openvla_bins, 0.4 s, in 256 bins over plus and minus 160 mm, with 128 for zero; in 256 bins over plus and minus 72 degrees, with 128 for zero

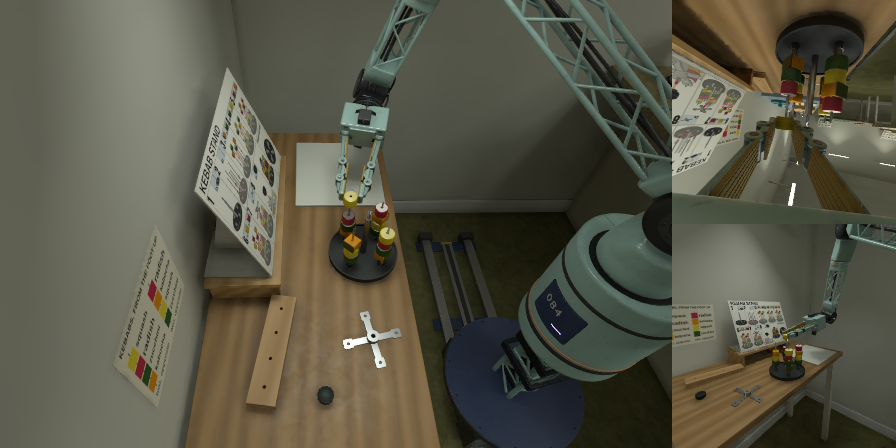R 39 -82 963, -18 88 -44, 98 16 -7, 32. Base. Camera 874, 5 -64 -77

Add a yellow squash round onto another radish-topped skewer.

127 145 149 128 128 128 0 128 128 128
